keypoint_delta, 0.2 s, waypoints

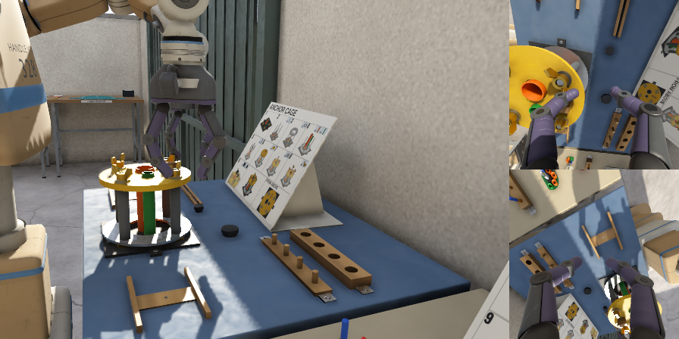R -97 145 576, 0 100 0, -99 0 11, 35, tips 0 -26 146, 0 26 146. L -143 193 931, 0 100 0, 82 0 57, 47, tips 0 33 146, 0 -31 146. Base. Camera 367, 1 24 97, 100 -3 0

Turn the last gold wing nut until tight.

R500500500505500499496500500t500500500i500500500 L483501477496501498504501503t500500500i500501500 B500500500
